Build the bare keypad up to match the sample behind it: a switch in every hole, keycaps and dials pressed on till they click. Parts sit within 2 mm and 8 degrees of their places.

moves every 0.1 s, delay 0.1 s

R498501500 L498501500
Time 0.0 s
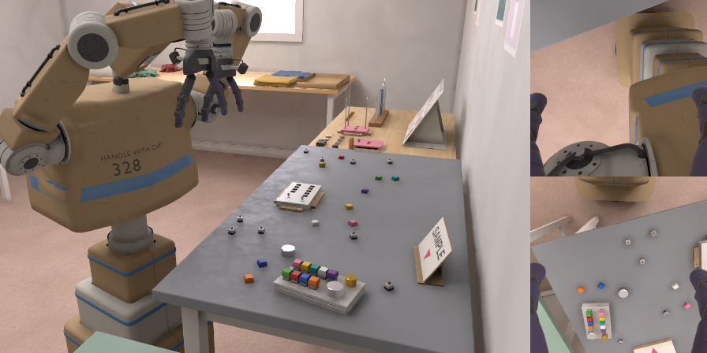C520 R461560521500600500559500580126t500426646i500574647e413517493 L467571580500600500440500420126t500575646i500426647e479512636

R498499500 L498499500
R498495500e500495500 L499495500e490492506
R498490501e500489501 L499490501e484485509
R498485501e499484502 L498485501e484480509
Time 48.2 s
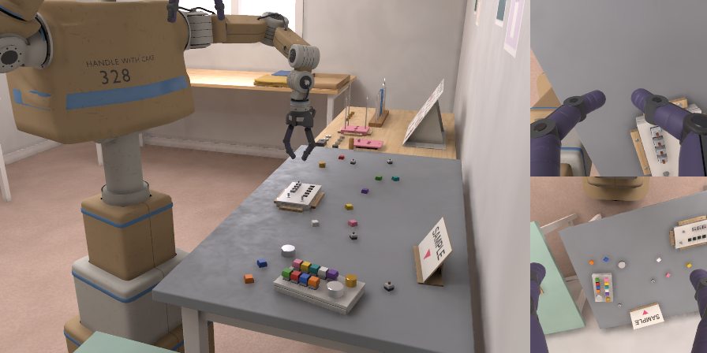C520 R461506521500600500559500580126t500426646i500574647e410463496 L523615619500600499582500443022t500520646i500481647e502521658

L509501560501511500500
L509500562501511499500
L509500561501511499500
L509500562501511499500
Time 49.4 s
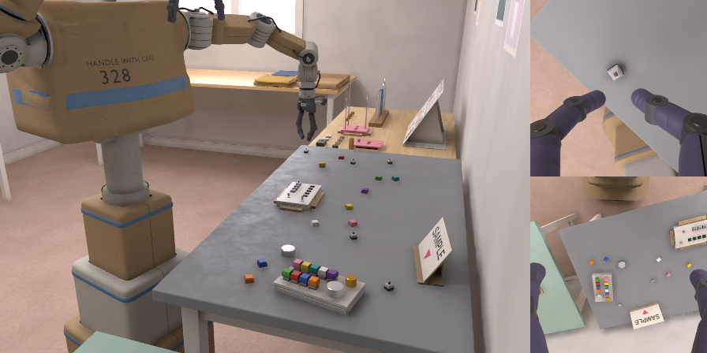C520 R461506521500600500559500580126t500426646i500574647e410463496 L534618688500600499552499414022t500520646i500480647e489522669

L500504504
L499501501501500500500
hold
hold
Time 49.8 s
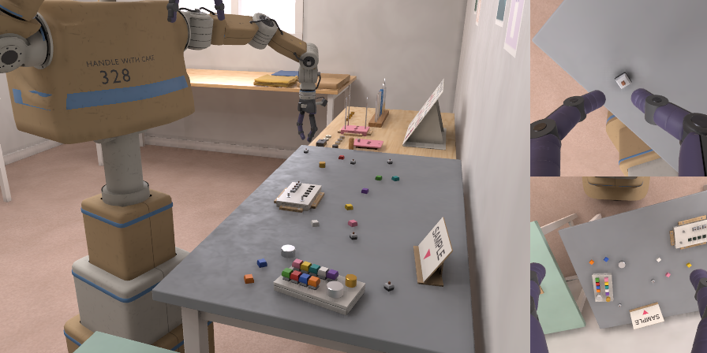C520 R461506521500600500559500580126t500426646i500574647e410463496 L535620690500600500551500414022t500520646i500480647e491523668

L499505498500487500500
L499510497500474500500
L499512496500469499500
L499513497500470499500
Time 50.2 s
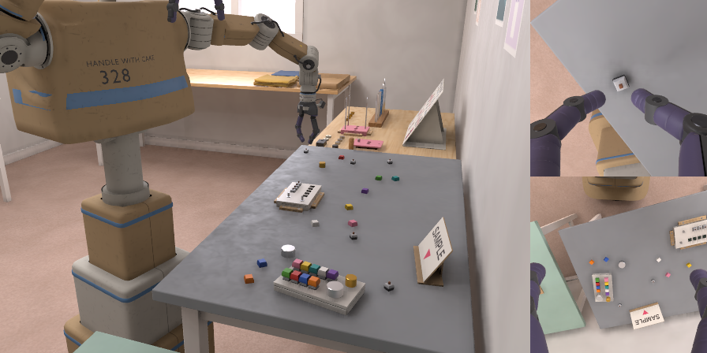C520 R461506521500600500559500580126t500426646i500574647e410463496 L535622689500600500570500429022t500520646i500480647e492523667

L498516499500478500500
L499519499500488500500
L499516499
L498511499500498499500
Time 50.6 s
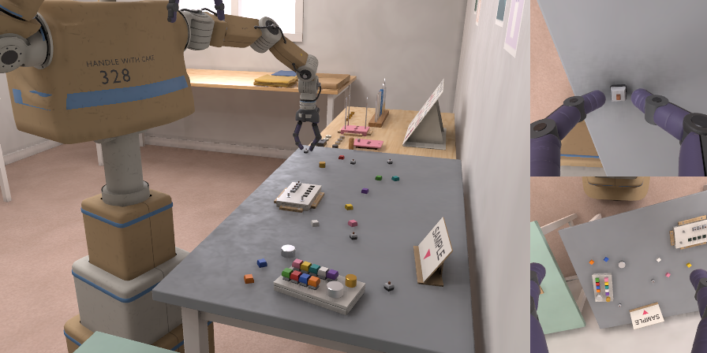C520 R461506521500600500559500580126t500426646i500574647e410463496 L535630688499600500587500451022t500520646i500480647e494526665

L498505500
hold
hold
L499500499500501500500t500496500i500504500
L499498499
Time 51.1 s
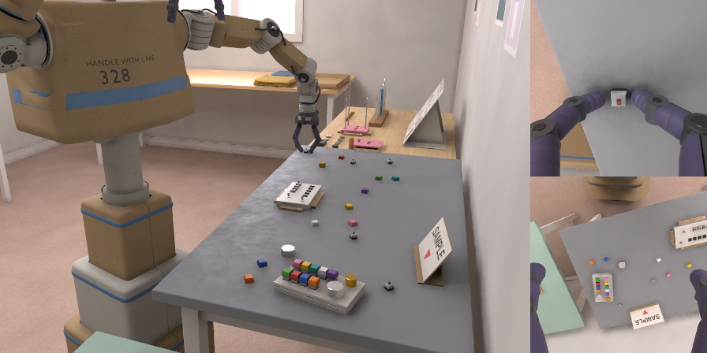C520 R461506521500600500559500580126t500426646i500574647e410463496 L535631688500600500588500452022t500520646i500481646e495526664

Lt500496500i500505500
Lt500496500i500505500
Lt500496500i500504500
Lt500498500i500502500
